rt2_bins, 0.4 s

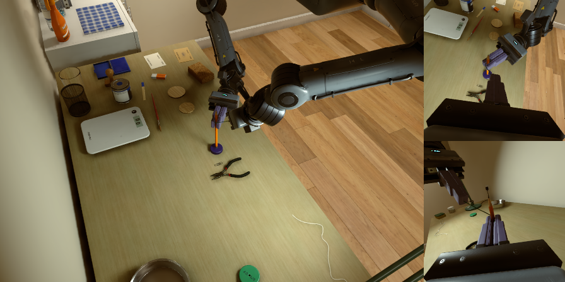R 476 219 884, 64 77 0, 77 -64 -1, 7. L 449 281 945, 5 -65 -75, -100 -8 0, 0. Base. Camera 774 869 1611, -26 -61 -75, -92 40 0

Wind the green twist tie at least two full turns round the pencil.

0 128 128 128 128 128 128 236 105 92 125 180 131 128 255 128 128 128
